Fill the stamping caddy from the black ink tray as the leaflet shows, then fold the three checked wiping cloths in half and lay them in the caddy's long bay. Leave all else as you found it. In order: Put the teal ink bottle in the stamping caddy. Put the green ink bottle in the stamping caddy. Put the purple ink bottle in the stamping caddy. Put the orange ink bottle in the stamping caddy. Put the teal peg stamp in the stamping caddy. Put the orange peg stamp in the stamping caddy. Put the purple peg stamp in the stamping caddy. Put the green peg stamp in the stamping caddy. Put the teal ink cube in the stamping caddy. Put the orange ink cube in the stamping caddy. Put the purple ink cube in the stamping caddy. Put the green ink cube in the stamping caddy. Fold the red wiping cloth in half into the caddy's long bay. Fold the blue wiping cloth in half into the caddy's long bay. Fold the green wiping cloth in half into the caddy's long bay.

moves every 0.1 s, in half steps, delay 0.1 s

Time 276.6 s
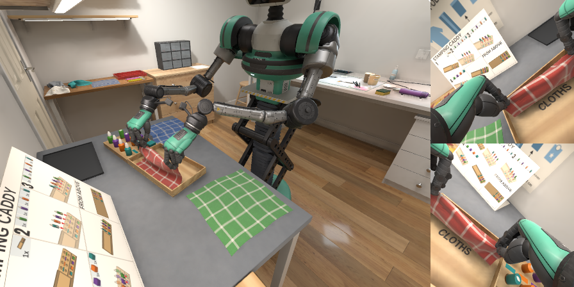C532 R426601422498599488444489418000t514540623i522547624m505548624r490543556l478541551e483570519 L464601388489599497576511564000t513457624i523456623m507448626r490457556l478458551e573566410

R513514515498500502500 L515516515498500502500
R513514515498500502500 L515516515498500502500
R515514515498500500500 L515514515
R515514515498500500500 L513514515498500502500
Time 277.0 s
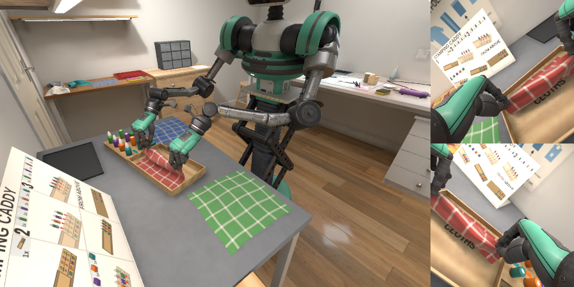C532 R429605426497599487444488418000t514540623i522547624m505548624r490543556l478541551e486574525 L467605391487599496576513563000t513457624i523456623m507448626r490457556l478458551e578570411

R513514515496500502500 L513514515
R513514517 L513514517498500502500
R513514517498500502500 L515514517498500502500
R515514515498500502500 L515514515498500502500e520506501
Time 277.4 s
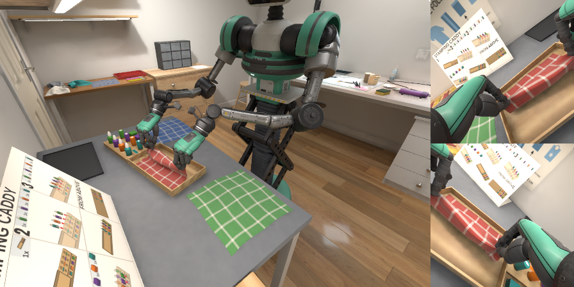C532 R432608429496599485444485418000t514540623i522547624m505548624r490543556l478541551e488576529 L470608395485599495576515563000t513457624i523456623m507448626r490457556l478458551e581572412

R515514515 L515514515498500502500
R515514515496500500500 L513514515498500502500
R513516517496500502500 L513516515498500502500
R513514515496500502500 L515514515496500504500
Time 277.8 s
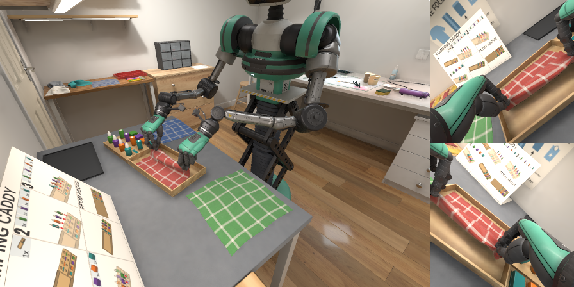C532 R435611432495598483444483419000t514540623i522547624m505548624r490543556l478541551e490578533 L472610398484598494576517563000t513457624i523456623m507448626r490457556l478458551e584573413

R513512513496500502500 L513514513496500504500
R511512511 L511512511
R506508508498500502500 L506506508498500502500
hold
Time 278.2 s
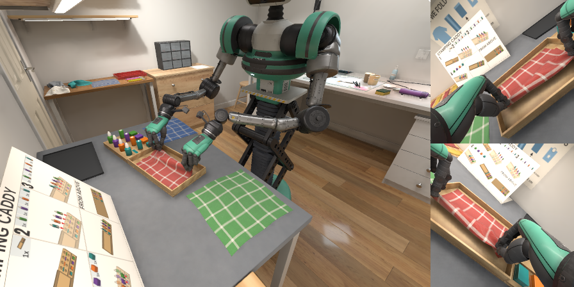C532 R437613434494598481445481419000t514540623i522547624m505548624r490543556l478541551e493579537 L475613400482598492575519563000t513457624i523456623m507448626r490457556l478458551e588575414

hold
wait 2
R502500502502500498500 L500500500502500498500
R502498504 L502500502
R502498504504500498500 L502498504502500498500
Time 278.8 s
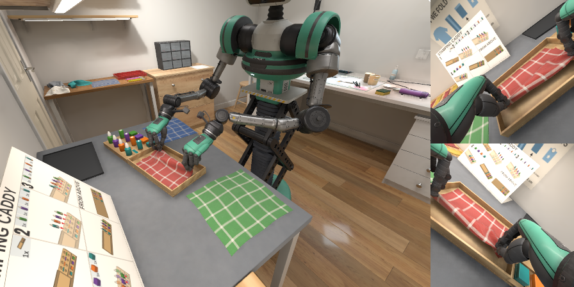C532 R437613435494598481445481419000t514540623i522547624m505548624r490543556l478541551e494579538 L475613400482598492575519563000t513457624i523456623m507448626r490457556l478458551e588575414

R502498504 L504498504502500496500
R504498504504500498500 L502498504502500496500
R504500504504500498500 L502500504504500496500
R502498502504498498500 L502500504
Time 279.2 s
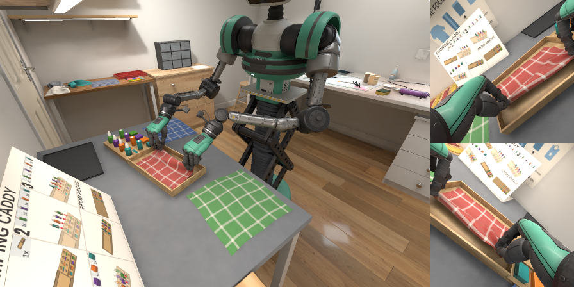C532 R438613435495599484444484419000t514540623i522547624m505548624r490543556l478541551e493579538 L476613401484599493576517563000t513457624i523456623m507448626r490457556l478458551e588575414

R502498502504498498500 L502498502502500498500
R502498504504500498500 L504498504502500498500
R504500504 L504498504504500496500
R504500504504500498500
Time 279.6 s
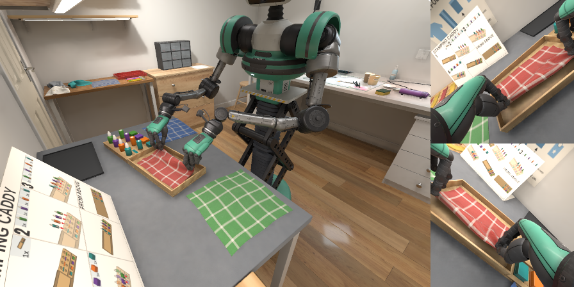C532 R438613436497599486444487418000t514540623i522547624m505548624r490543556l478541551e493579537 L476613402486599495576514563000t513457624i523456623m507448626r490457556l478458551e587575414

R502500504 L502500502502500496500
R502498504504500498500 L502500504502500496500
R502498504504500498500 L502498504504500498500
R502498504504500498500 L502498504504500498500
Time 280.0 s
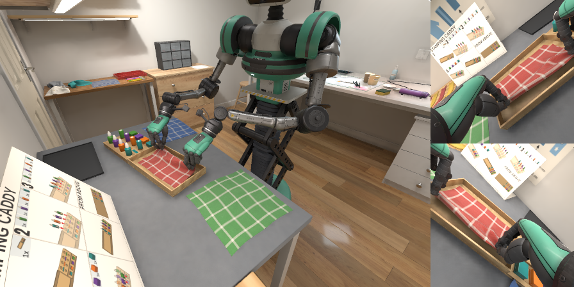C532 R439613437498599488444489418000t514540623i522547624m505548624r490543556l478541551e492579537 L477613402489599497577511563000t513457624i523456623m507448626r490457556l478458551e587575414

R504500504504500496500 L504500504
L502500504502500496500
R502500504504500498500 L504498502502500496500
R502498504 L502498502502500496500
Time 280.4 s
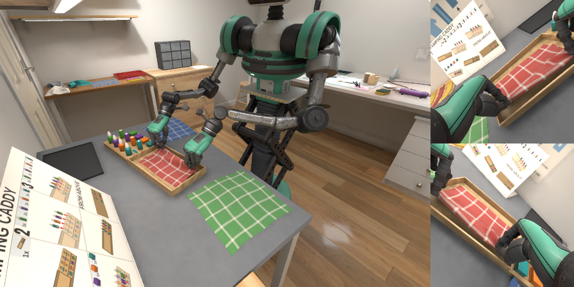C532 R440613438500600491444493417000t514540623i522547624m505548624r490543556l478541551e492578537 L478613403491600499577507564000t513457624i523456623m507448626r490457556l478458551e586575414

R502498502502500498500 L502498504502500498500
R502498502502500498500 L502500504502500498500
hold
hold
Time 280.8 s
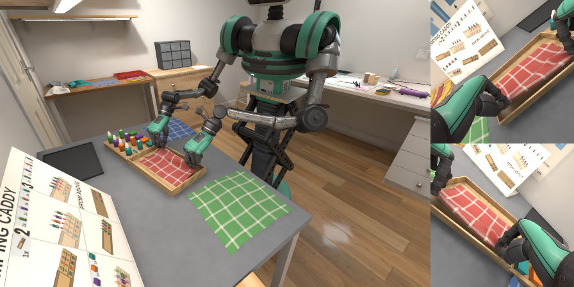C532 R440613438501600493444495417000t514540623i522547624m505548624r490543556l478541551e491578537 L478613404493600500577505564000t513457624i523456623m507448626r490457556l478458551e586575414

hold
R500490500 L500488500
R500480502 L500478500
R500472502502500500500 L500472500502500500500
R500470502 L500470502502500498500
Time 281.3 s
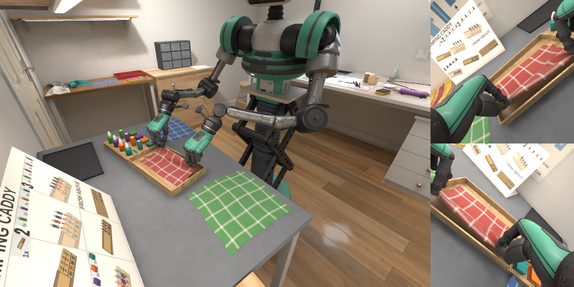C532 R440611438501600493444495417000t514540623i522547624m505548624r490543556l478541551e491578537 L478610404493600501577505564000t513457624i523456623m507448626r490457556l478458551e586574413

R500468500 L500468502
R500468502502500498500 L500468502
R500468500 L500468500e493490488
R500468500 L500468500502500498500
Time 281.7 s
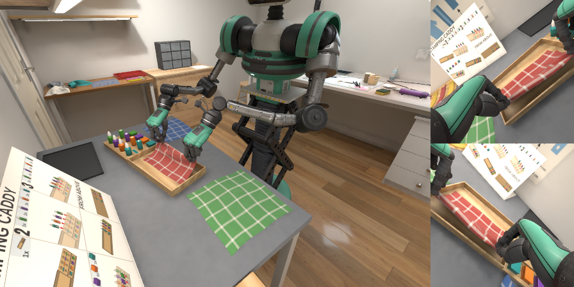C532 R440605439502600494444496417000t514540623i522547624m505548624r490543556l478541551e489577536 L478605404494600501577504564000t513457624i523456623m507448626r490457556l478458551e585573413

R500468500 L500470500
R500468500 L498468502
R498468500502500498500 L500468502
R500468500 L500468502
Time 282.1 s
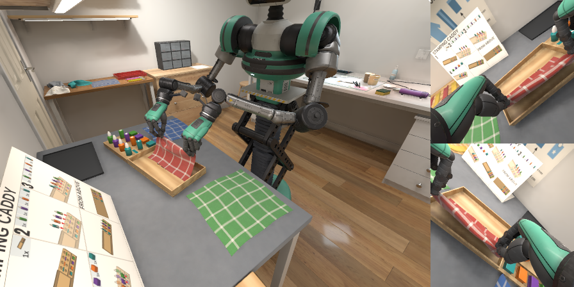C532 R440598439502600494444496417000t514540623i522547624m505548624r490543556l478541551e487576535 L478598404494600502577503564000t513457624i523456623m507448626r490457556l478458551e583572411

R500468500 L500468500
R500468500 L500468500
R500468500 L500468500502500498500
R500470500 L500468500
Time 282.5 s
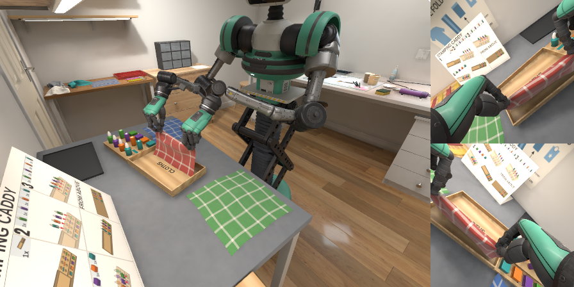C532 R440591439503600495444498417000t514540623i522547624m505548624r490543556l478541551e485574533 L478591405494600502577503564000t513457624i523456623m507448626r490457556l478458551e581570410

R500472500 L498472500
R500476500 L500478500
R500486500502500500500 L500488502
hold
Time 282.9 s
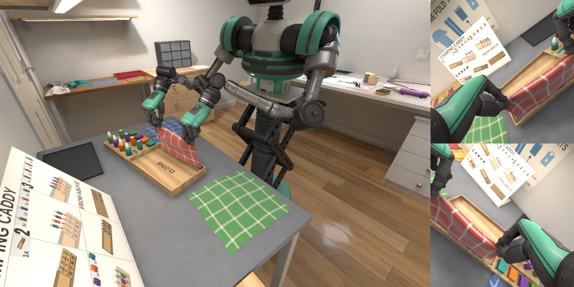C532 R440586439503600495444498417000t514540623i522547624m505548624r490543556l478541551e484573532 L478586405495600503577502564000t513457624i523456623m507448626r490457556l478458551e579569409

R500500500 L500498500
hold
hold
hold
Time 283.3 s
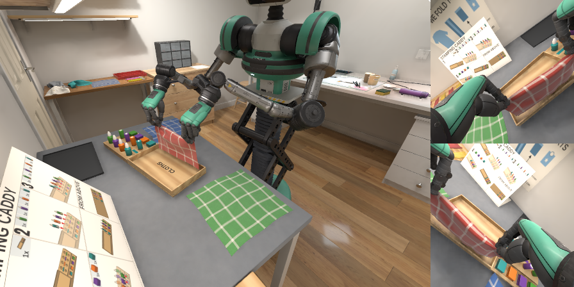C532 R440586439503600496444498417000t514540623i522547624m505548624r490543556l478541551e483573532 L478586405495600503577502564000t513457624i523456623m507448626r490457556l478458551e579569409

hold
hold
hold
hold
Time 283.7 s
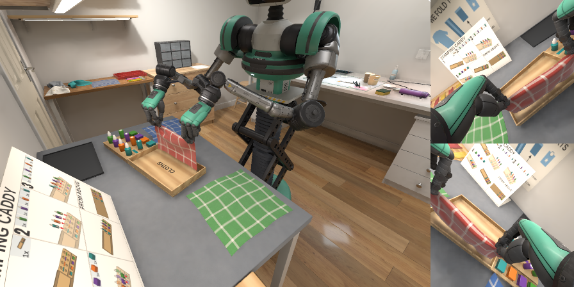C532 R440586439503600496444498417000t514540623i522547624m505548624r490543556l478541551e483573532 L478586405495600503577502564000t513457624i523456623m507448626r490457556l478458551e579569409

hold
hold
hold
hold
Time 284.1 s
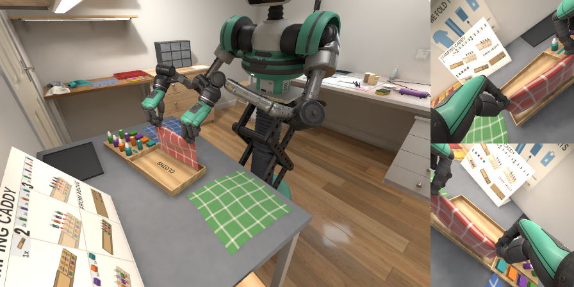C532 R440586439503600496444498417000t514540623i522547624m505548624r490543556l478541551e483573532 L478586405495600503577502564000t513457624i523456623m507448626r490457556l478458551e579569409

hold
hold
hold
hold
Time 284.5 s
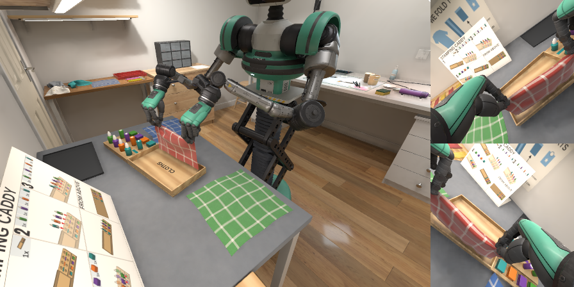C532 R440586439503600496444498417000t514540623i522547624m505548624r490543556l478541551e483573532 L478586405495600503577502564000t513457624i523456623m507448626r490457556l478458551e579569409

hold
hold
hold
R500500500 L500502500
R500508500 L500510500
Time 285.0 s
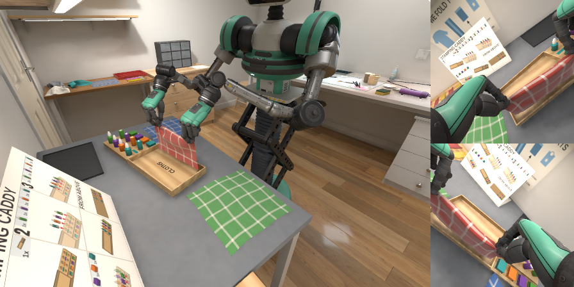C532 R440586439503600496444498417000t514540623i522547624m505548624r490543556l478541551e483573532 L478586405495600503577502564000t513457624i523456623m507448626r490457556l478458551e579569409

R500518500502500498500 L500518500502500498500
R498524496 L498522496
R496524494502500498500 L494524494502500498500
R494524492 L494524492502500498500
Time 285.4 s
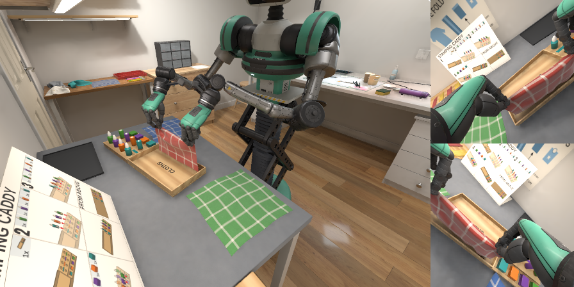C532 R440590438504600497444500417000t514540623i522547624m505548624r490543556l478541551e484573531 L478589404496600504577500564000t513457624i523456623m507448626r490457556l478458551e579569410

R491522490502500500500 L491522490502500498500
R489520491504500500500 L491520488502500498500
R489518489504500498500 L489520489502500498500
R489518487 L489518487
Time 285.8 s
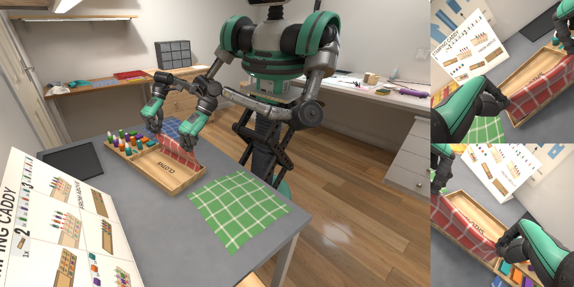C532 R438594437505600499444502417000t514540623i522547624m505548624r490543556l478541551e484573530 L476594402498600505577498564000t513456624i523456623m507448626r490457556l478458551e578569410

R489518487 L487518487502500498500
R487518485502500500500 L487516485
R487516485 L487516485
R487516485502500498500 L487516485500500500500
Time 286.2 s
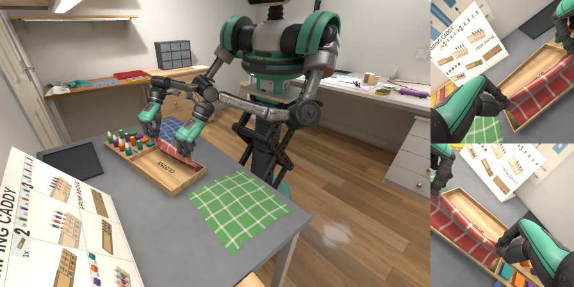C532 R436598434506600500444504417000t514540623i522547624m505548624r490543556l478541551e483572526 L473598400500600507577496564000t513456624i523456623m507448626r490457556l478458551e576569411

R487514485 L487516485502500498500
R487514485 L485514485
R485516485502500500500 L485514485
R485514485 L485514485500500500500
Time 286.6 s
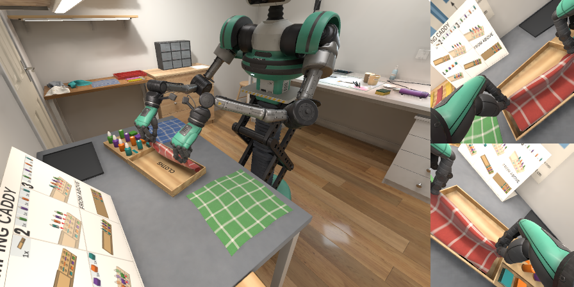C532 R433601431507600501444505417000t514540623i522547624m505548624r490543556l478541551e482571523 L471601396501600508577494564000t513456624i523456623m507448626r490457556l478458551e573568411

R487514485 L487514483502498498500
R487514483500500500500 L487514483
R487514483502500500500 L487514485
R485514485 L487514485500500500500
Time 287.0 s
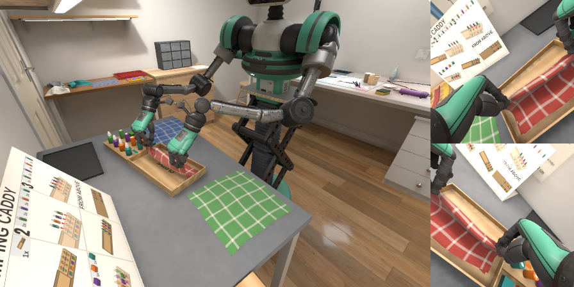C532 R430604427508600502444506417000t514540623i522547624m505548624r490543556l478541551e482569518 L467604393502600509577493564000t513456624i523456623m507448626r490457556l478458551e570566411

R487514485502500500500 L485514483
R485514485 L485514483502500498500
R485514483502500498500 L485512485
R487514483 L487514485
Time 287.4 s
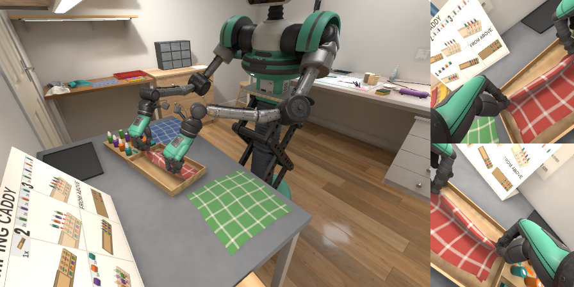C532 R426608424508600504444508417000t514540623i522547624m505548624r490543556l478541551e480565512 L464608389503599510577491564000t513456624i523456623m507448626r490457556l478458551e566563412

R487514485 L487514485502500500500
R487514485502500500500 L487514485502500498500
R487516485 L485514485
R487516487502500498500 L487516487502500498500
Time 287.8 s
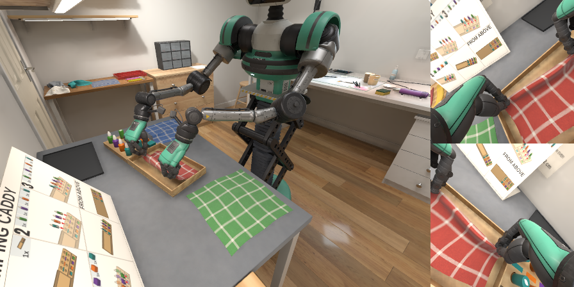C532 R424611421510599505444510418000t514540623i522547624m505548624r490543556l478541551e480563508 L462610387504599511577490564000t513456624i523456623m507448626r490457556l478458551e563562413

R489512489504500498500 L491514486502500498500
R494506492 L494506492
L498500498
hold
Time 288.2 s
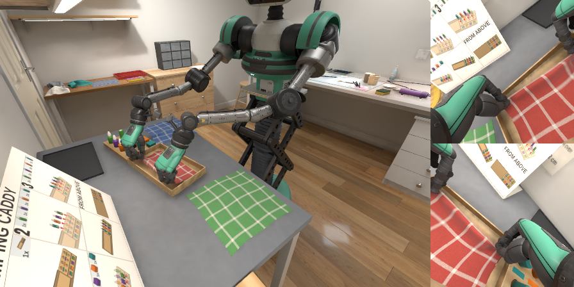C532 R421613418511599508445512418000t514540623i522547624m505548624r490543556l478541551e479558503 L459613384505599512576488563000t513456624i523456623m507448626r490457556l478458551e559559413

hold
hold
hold
Rt504522490i498490495m500492495r500500501 Lt505476488i497505497m498513492r500500501
Rt503508496i501502499m501503498r500499504l500500502 L500500500t503492496i500495501m499502497r500501504l501502502
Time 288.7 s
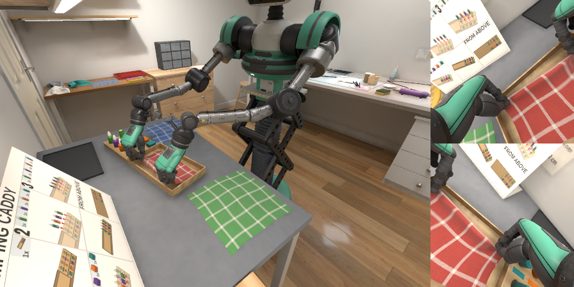C532 R422613418511599507445512418000t514540623i522547625m505548624r490543556l478541551e479559503 L459613384505599512576488563000t513456624i523456623m507448626r490457556l478458551e559559413

Rt501492501i502514502m501515501r500497508l501497505 Lt502511500i501484503m499489499r500502509l501502506
Rt501485501i501517501m500517501r500498505l500498505 Lt502518500i502479501m499485499r500501506l500502505
Rt500482502i500517500m500518502r500499503l500499503 Lt502521501i502483501m499485499
Rt500490501m500509501r500500502l500500502 Lt500512501i500489500m500492501r500500502l500500502
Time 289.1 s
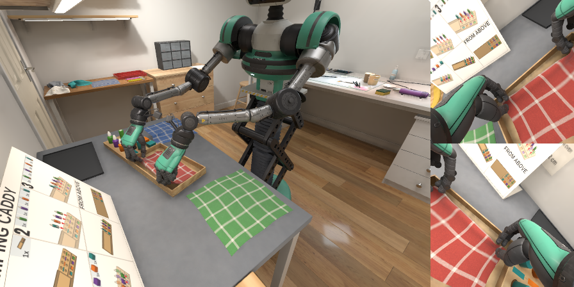C532 R422613418511599507445512418015t515532624i523561626m506563625r490540562l478539556e479559503 L459613384505599512576488563015t515467624i524440625m507436625r490459563l479461556e559559413

Ri500505500 Lt500504500
Rr500500502l501500502 Lt500499500m500501501r500500502
Ri500499500r500500502 Lr500500502l500500502
Rl500500502 Lr500501501
Lr500501501
Rl500500501
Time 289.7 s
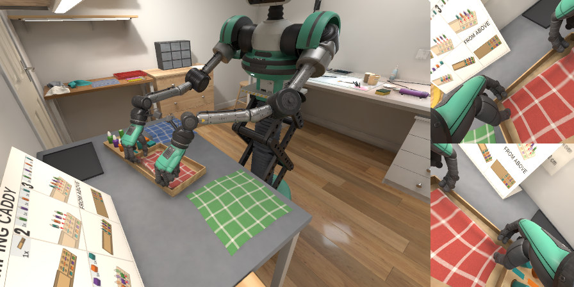C532 R422613418511599507444512418027t515525624i523568625m506568625r490540566l478539559e479559503 L459613384505599512576488563027t515474624i524432626m506432626r490460566l478461559e559559413

hold
R500496500 L500496500
R500488502498500500500m500502501 L502486500
R500480502m500501501 L502478500498500502500
R502474502496500502500m500499500 L502476502
R502474504 L504476504498500502500
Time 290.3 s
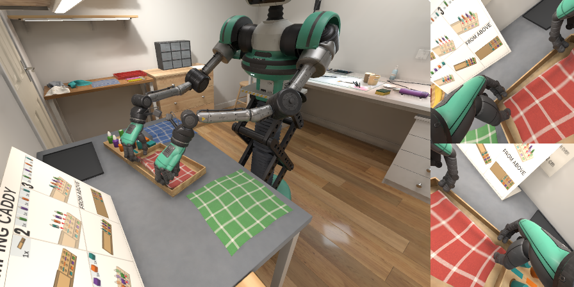C532 R422611418511599506444511418028t515525624i523568625m506569626r490540566l479539559e479560505 L459610384505599511576490564027t515474624i524432626m506432626r490460566l478461559e560559413

R502476506496500502500 L504474504498500502500
R504472506496500502500 L504470504496500504500e515502487
R506466508496500502500 L506466506496500504500
R509464512496500504500 L511464509496500504500
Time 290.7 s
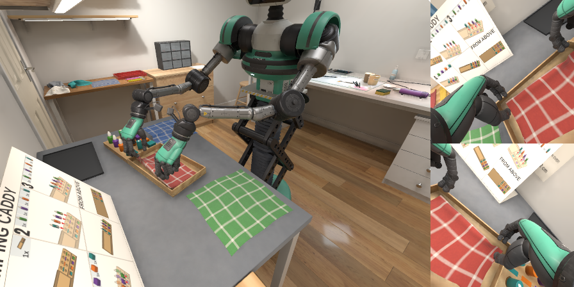C532 R422606419509600503444508417028t515525624i523568625m506568626r490540566l479539559e479561507 L460606385503600509577492564027t515474624i524432626m506432626r490460566l478461559e562560411

R509462512494500504500 L513462511496500504500
R511462513494500502500 L513462513496500506500
R511462513494500502500 L513462513496500504500
R511466511496500502500 L509466512496500504500
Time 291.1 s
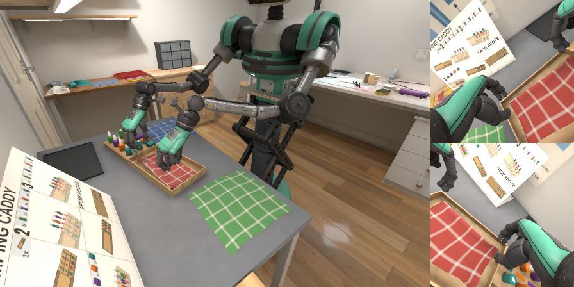C532 R424597422506600499444503417028t515525624i523568625m506568626r490540566l479539559e479565513 L463597387498600506577498564027t515474624i524432626m506432626r490460566l478461559e567562409

R507474510496500502500 L506474508
R502484506 L506486504498500502500
R502494502
hold
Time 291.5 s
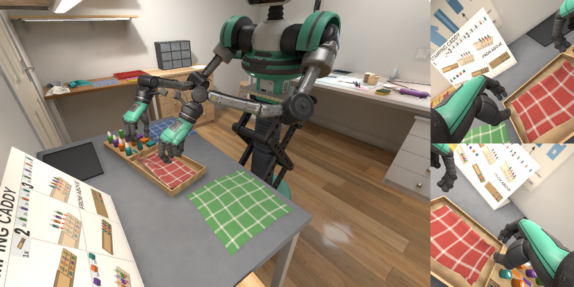C532 R425593423504600497444500417028t515525624i523568625m506568626r490540566l479539559e479565515 L464592388496600504577500564027t515474624i524432626m506432626r490460566l478461559e569562408

hold
hold
R503500512500502500500t500495500i500506500m500506500 L499498512t500505500i500494500m500494500
R503498526t500494500 L499496524500502500500t500506500
R504496544500504500500 L500496542500504500500
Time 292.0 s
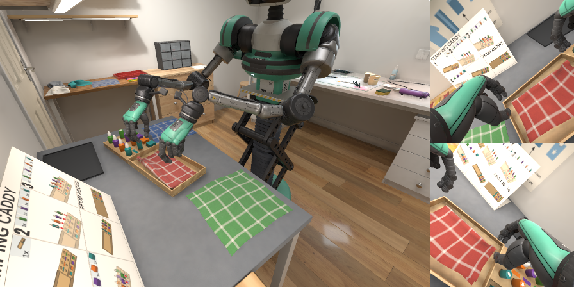C532 R426593425504600497443500418032t515523624i523571625m506571626r490540566l479539559e479567518 L464592390496600504577500564032t515476624i524430626m506430626r490460566l478461559e568563409

R507496558500504500500 L503496554500504500500i500498500
R510496574498506500500 L502496570500506500500
R511494586498506500500 L503496582500508500500
R511494592500506500500 L503494590500508500500
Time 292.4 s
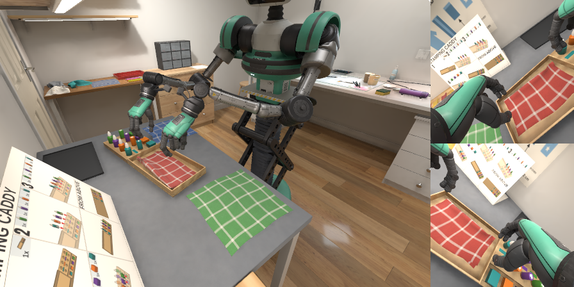C532 R427592435504600496441499419039t515520624i523574625m506574626r490540566l479539559e480570526 L464592400496600504579501562039t515480624i524426626m506426626r490460566l478461559e569565411

R511494594500506500500 L503494594500508500500
R513494595500508500500e517506589 L501494592498506500500e493510520
R513496595500508500500 L501496592500508500500
R509498594502506500500 L499500590500508500500
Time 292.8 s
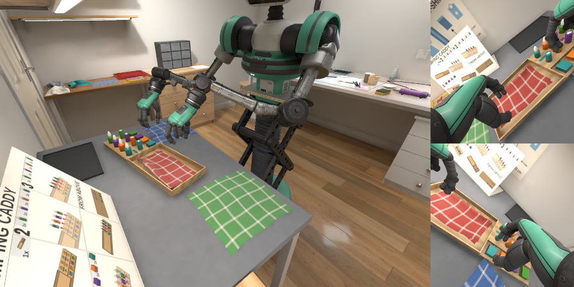C532 R430591454503600495437498422039t515519624i523574625m506574626r490540566l479539559e484573544 L465591419496600503582501557039t515480624i524426626m506426626r490460566l478461559e568568416

R505504592502506498500 L495506586500508500500
R499510588500506498500 L487512581500506500500
R495518584500506498500 L482518577500506500500
R491522583502506500500 L480522575500506500500
